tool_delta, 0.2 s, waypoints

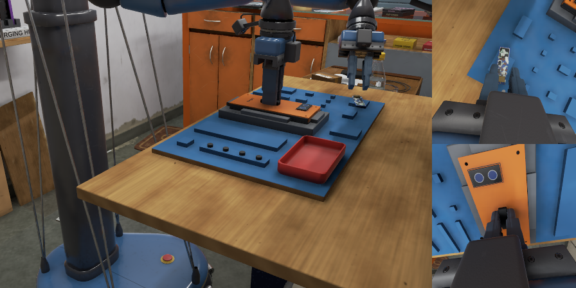R 118 242 789, 0 100 0, -49 0 -87, 13. L 337 242 916, -10 81 -58, -98 0 18, 21. Base. Camera 296, 1 40 92, 100 -2 0

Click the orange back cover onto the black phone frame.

R499500500500499500511 L500500500 B500500500
